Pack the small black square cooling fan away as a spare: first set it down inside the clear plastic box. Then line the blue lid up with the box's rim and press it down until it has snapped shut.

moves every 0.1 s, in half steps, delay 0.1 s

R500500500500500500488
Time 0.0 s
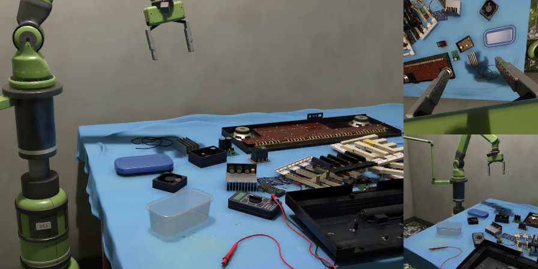C519 R481569633523597490409517462104

R500506496504510502500
R498514487507524504500
R497528476515544506500
R495538468520562509500
R495544463522574510500
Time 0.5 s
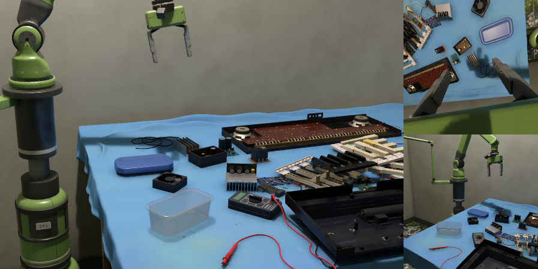C519 R481573630518598493403516484092

R494546460521580512500
R494546460521580512500
R496546461520580513500
R495546463518578512500
R497546464518580512500
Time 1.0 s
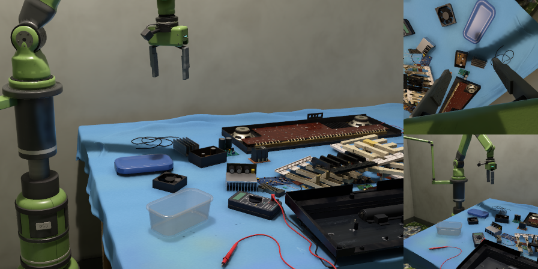C519 R479584620505600504415503553092

R497544464517580514500
R498542462517580514500
R498544462516580516500
R500544463516578516500
R500544463515578518500
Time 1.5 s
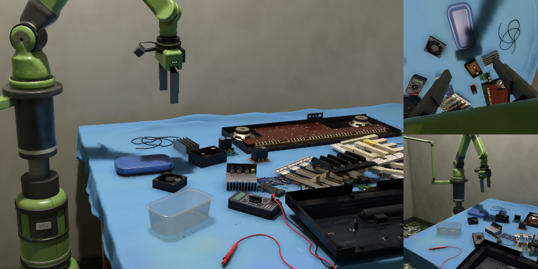C519 R479597610500598519479481596092

R500542463515578518500
R501542462515580518500
R502544462515580518500
R502544462514578519500
R502542462514578519500
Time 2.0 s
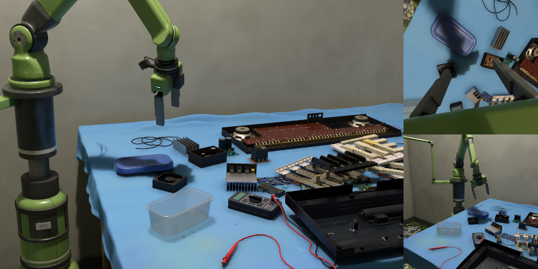C519 R479608600502595533549471582092

R502542462516578520500
R502544462516578520500
R503544461518578521500
R504544459518578521500
R504544459518578521500
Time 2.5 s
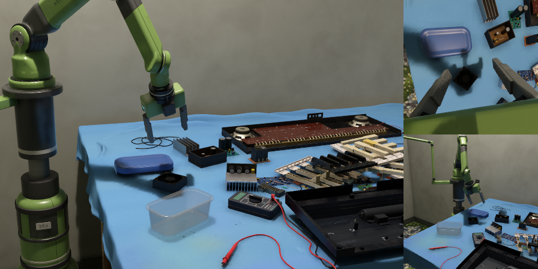C519 R480618591510590542592475531092

R504544459518576521500
R504542459520574522500
R503542461520570522500
R504534468515558518500
R504524477510540510500
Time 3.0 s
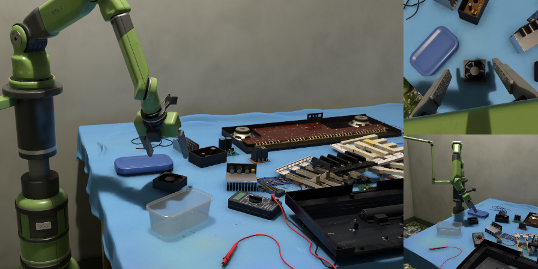C519 R481629581522586547594495465092

R503512486506522506500
R501506494503510504500
hold
hold
hold
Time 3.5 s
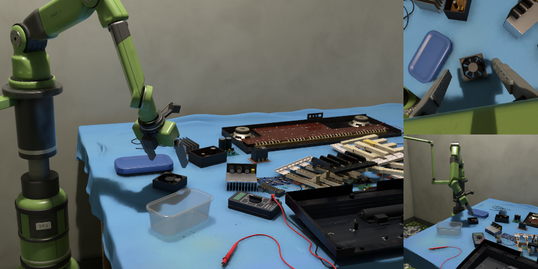C519 R481632579525585546588500452092

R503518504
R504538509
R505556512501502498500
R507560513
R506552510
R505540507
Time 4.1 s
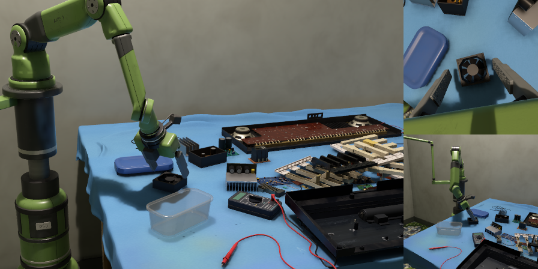C519 R482643581526584547587500451092

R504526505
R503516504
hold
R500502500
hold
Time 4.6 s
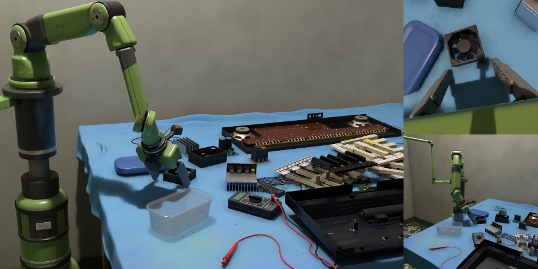C519 R483648582526584547587500451092

hold
R501480503
R502462505496494500500
R501460510488470498500
R499470511481446494500
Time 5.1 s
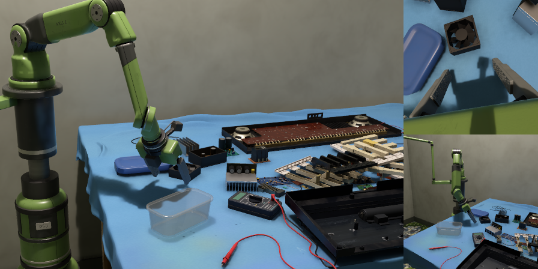C519 R483644582526585546588499452092

R500476512474434493500
R502478513473430492500
R506480515473430492500
R506482515474430493500
R507484515474430493500
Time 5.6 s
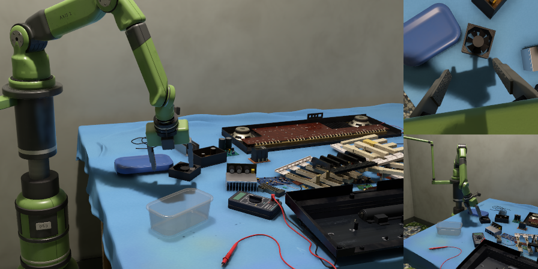C519 R483638586508593536599489507092

R508486518474430493500
R510488519474432493500
R513490518474432493500
R514492517474436493500
R512494516477440492500
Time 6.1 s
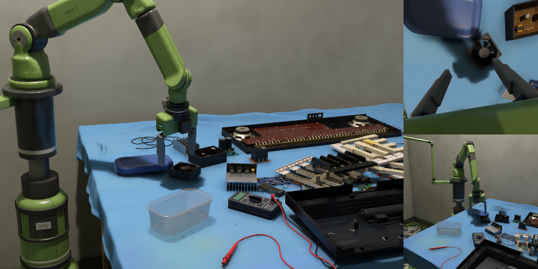C519 R486634590498599512570492571092

R509494512482454495500
R507496508489470496500
R504498505494486499500
hold
R500500500500500500500
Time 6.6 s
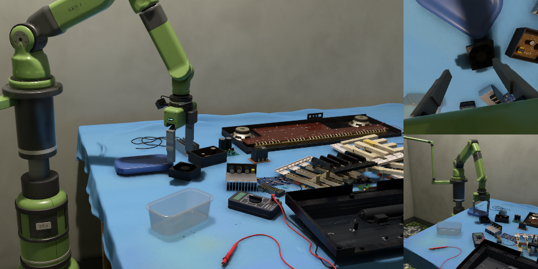C519 R488633593500600500546500589092

hold
hold
R505518512
R512536525
R516552534
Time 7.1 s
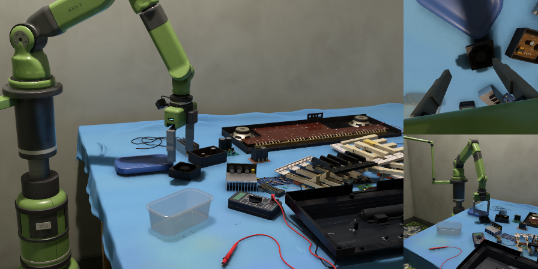C519 R489634593500600500546500589092

R518558533
R510556524
R503544511
R501530503
R500518500
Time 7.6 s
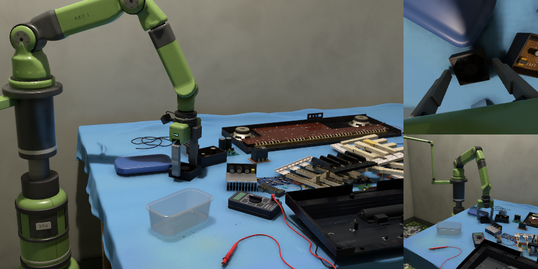C519 R491648600500600500546500589092

hold
R501502498
hold
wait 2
R500500500500500500474
hold
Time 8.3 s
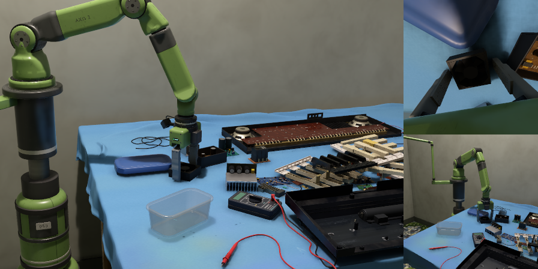C519 R492650600500600500546500589092

hold
hold
hold
hold
R499488497
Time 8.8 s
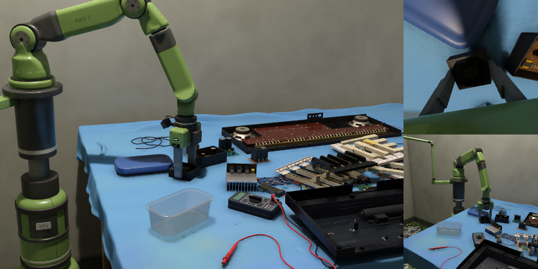C519 R492650600500600500546500589069

R500470491500500500495
R500444479500502500500
R499420465500506500500
R498412446500510500500
R497426426500512500500
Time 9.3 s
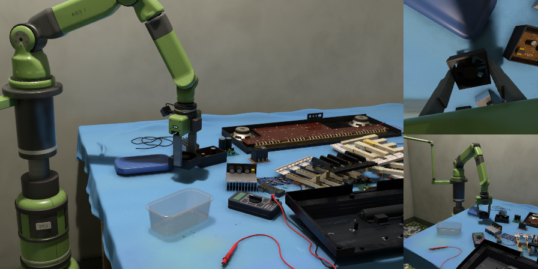C519 R491635593501600500550499587069

R498450408499512502500
R499474394499512502500
R498494392500512500500
R497502389500512500500
R497504389500512500500
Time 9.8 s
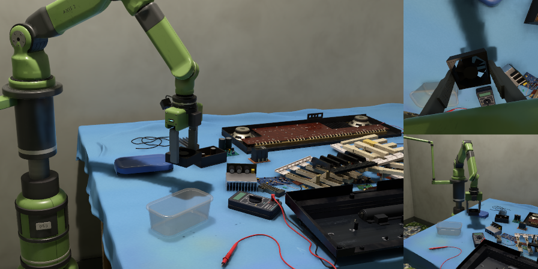C519 R491628567500600501559499581069

R497506389498512499500
R497506389498512499500
R499504390498512499500
R498504392500510500500
R498504396500510500500
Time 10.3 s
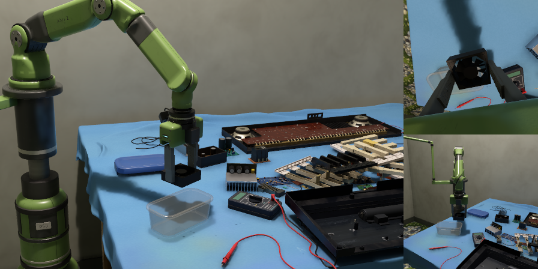C519 R490629541500600501566499575069

R497504414500510500500
R500502441
R501500469498504499500
R501500487
hold
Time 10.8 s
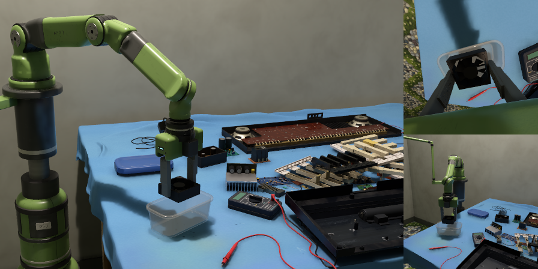C519 R490630525500600501571499571069

hold
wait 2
R504516500500498500500
R504534500
R504546500497498501500
R503542499
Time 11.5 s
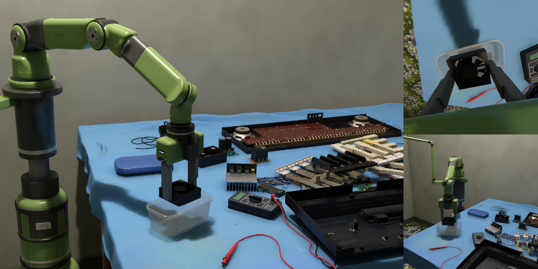C519 R490635525500600501570499571069

R501534498
R500528500
R500522500
R500518500
R500514500
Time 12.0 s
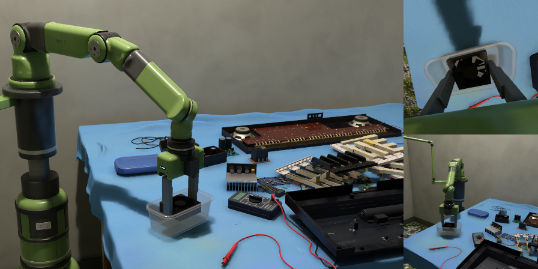C519 R491642525500600499570500572069

R500510500
hold
hold
R500500500502500501515
hold
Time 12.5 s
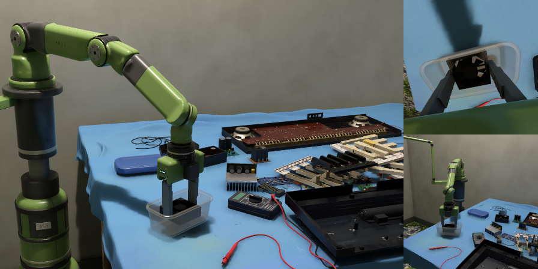C519 R491644525500600500570500572069

R500502500500500500500
hold
R500500500
hold
hold
hold
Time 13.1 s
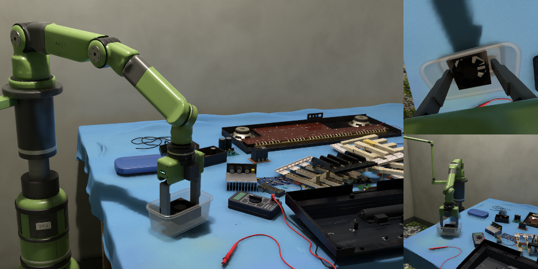C519 R491644525500600500570500572084

R500478500
R499450502501502498500
R499418511505518498500
R494406524513536498520
R488424551517550498500
R480460578518554496500
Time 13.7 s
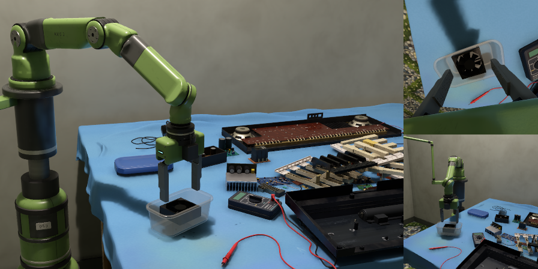C519 R490630527502600504578497562084

R475492600521560495500
R473508608522564494500
R472516614523568495500
R472516614523566495500
R474516606523562496500
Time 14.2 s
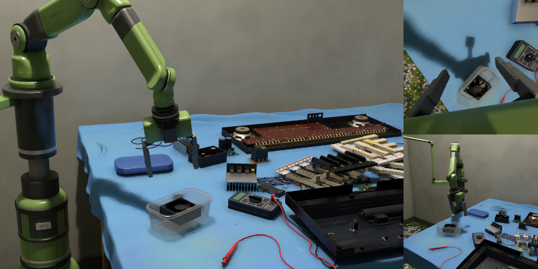C519 R484627551513598518598485511104

R476514594520556497500
R479510580517548498500
R483508568515542497500
R486508559513536498500
R487508552511532497500
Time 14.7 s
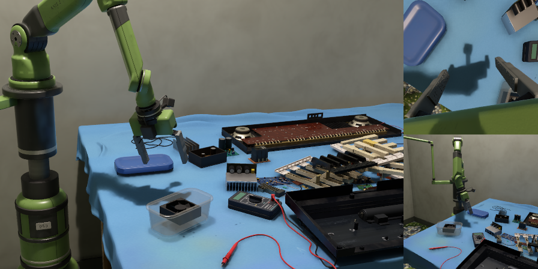C519 R478630576527593524590484459104

R489506549511528497500
R489506544510528499500
R492504544510528499500
R490506543510528499500
R489506544511528497500
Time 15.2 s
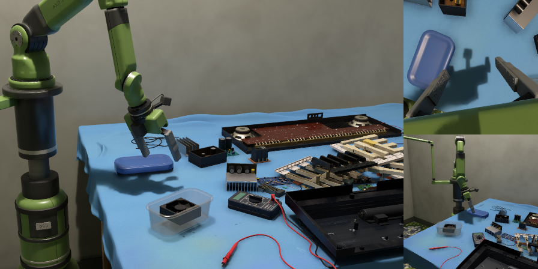C519 R476631587534591524578487439104

R489506549511530497500
R486508554511534497500
R485508560513538498500
R483510568515544497500
R483510573516548495500
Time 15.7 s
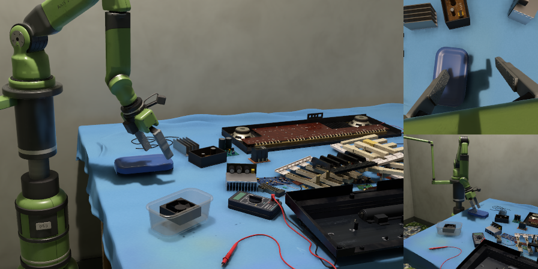C519 R472633600543588522557492418104

R483510559513542498500
R488506539508528498500
R494502519505514498500
hold
hold
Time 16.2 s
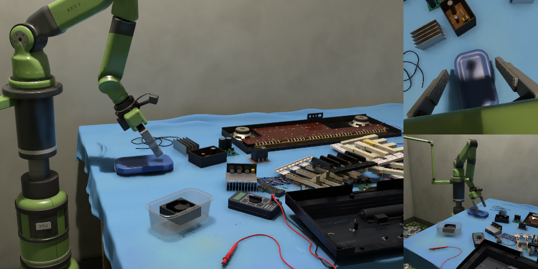C519 R469635613551585516530500405104

hold
R491518495497500505500
R481534492497500510500
R475540491496500511500
R475538491496500511500
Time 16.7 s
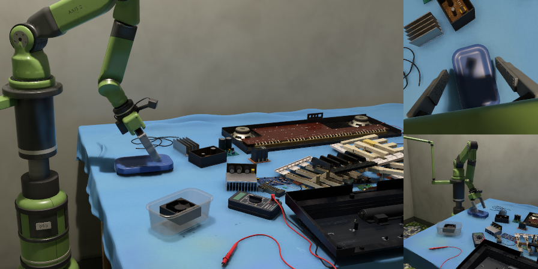C519 R467639612547587515530500405104

R478536495
R482532495
R489522496
R493514496
hold
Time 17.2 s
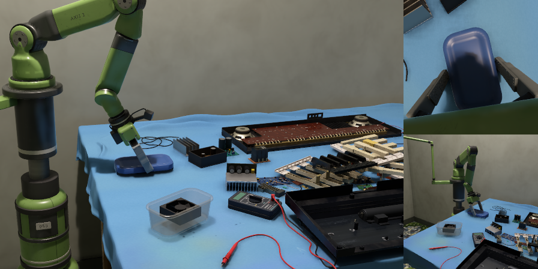C519 R462647610543589513530500405104

R498502499
hold
hold
R499500502500500500488
hold
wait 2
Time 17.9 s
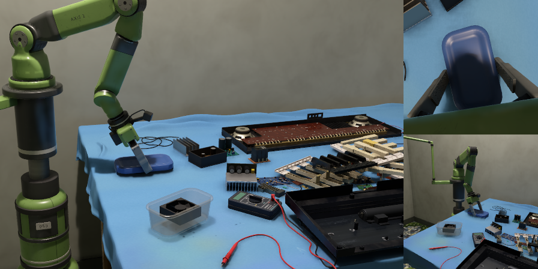C519 R462647610544589513530500405097

hold
R500500500500500500493
R502490496500500500504
R503472490
R508446481500496500500
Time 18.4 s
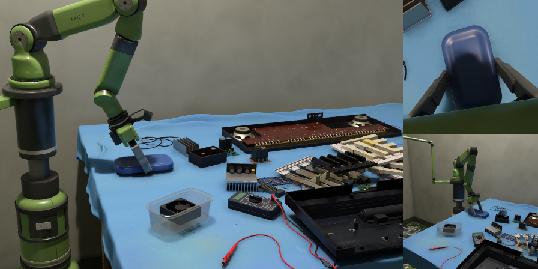C519 R462647610544589513530500405097

R510422474502488501500
R515418460502482501500
R520428447500480500500
R522450439498482499500
R523470437498484499500
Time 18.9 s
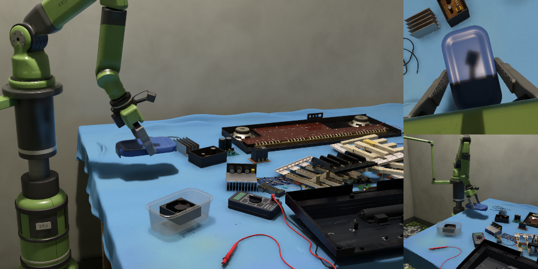C519 R465630602541589519540501408097

R522486439500486500500
R521494441500488500500
R520498443500488500500
R520500443500486500500
R521502441500486500500
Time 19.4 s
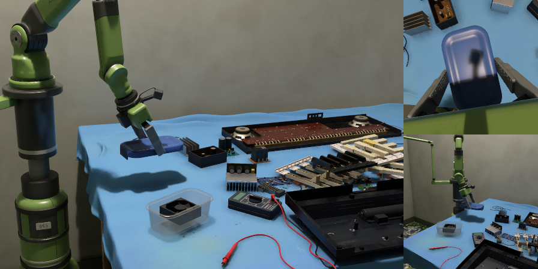C519 R470626586539589523551500414097

R522502439498486499500
R524502436498486499500
R525502429500484500500
R526502423500482500500
R526504419498480499500
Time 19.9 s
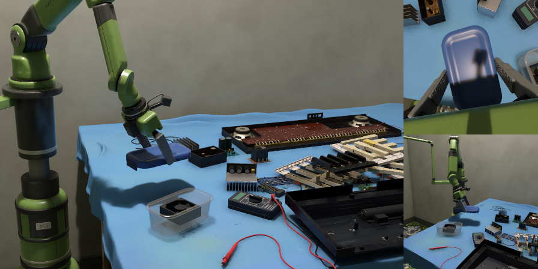C519 R477626568535589529563500423097

R523504428498484499500
R516502445500488500500
R510500469
R503500486
R502500496498498499500
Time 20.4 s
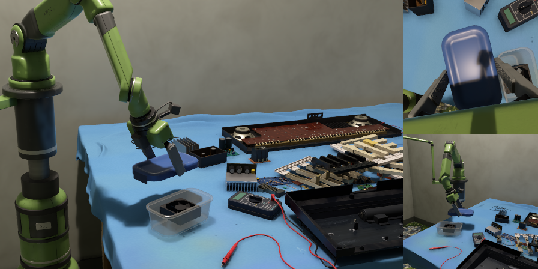C519 R481627554532589532571500430097

hold
hold
hold
R506500481500500496500
R511500458499500493500
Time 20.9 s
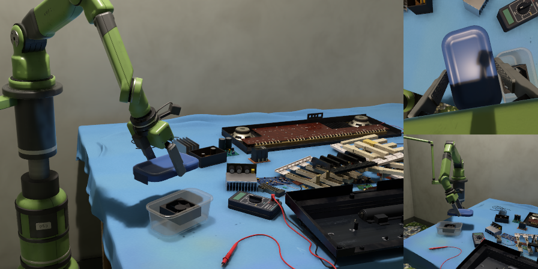C519 R482627553533589532572498430097

R516502433501500489500
R520504422501500485500
R521504416501500482500
R523502417499502481500
R519502428499502486500
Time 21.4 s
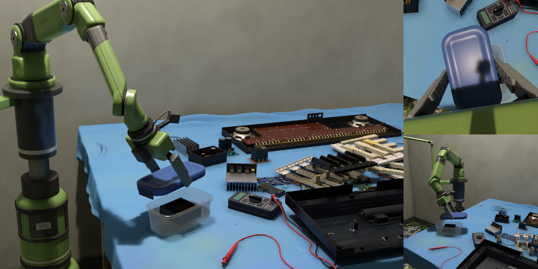C519 R486627536543584533571491431097

R515504444499500490500
R511510467499500493500
R508518486
R506522497
R506522501
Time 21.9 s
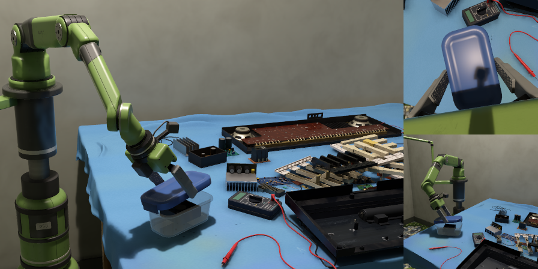C519 R489630526549581533570486430097

R508514507
R509508509499500502500
R508506507494500506500
R504508505490502510500
R504510502486502513500
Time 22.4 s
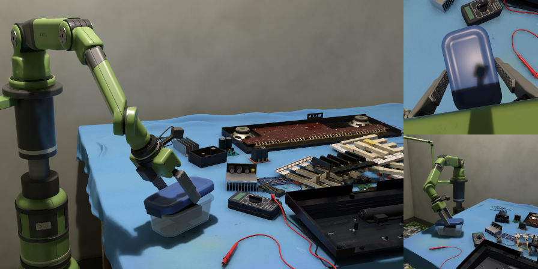C519 R491633527546584529570486430097

R503510499486502513500
R505506496
R508502493498500504500
R508504493505500507500
R505506496512500511500
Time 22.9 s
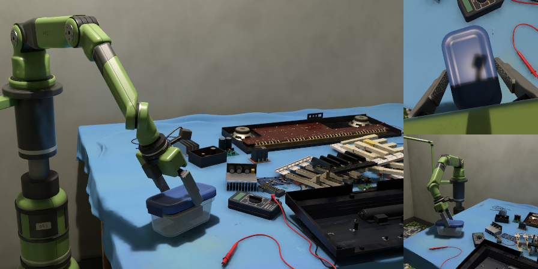C519 R492635526540589524571487431097

R501506498510500510500
R498504499508500507500
R500504500506500506500
R500504500506500506500
R500502500504500505500
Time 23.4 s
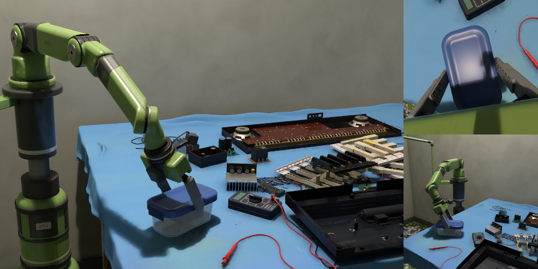C519 R493636526532589532572499430097

hold
hold
hold
R500506500
R500512500
R500514500
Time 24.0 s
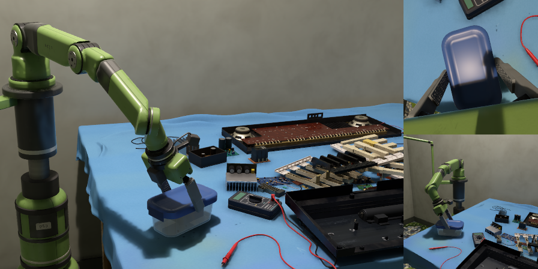C519 R493636526532589532572500430097

R500516500
R500520500
R498524499
hold
hold
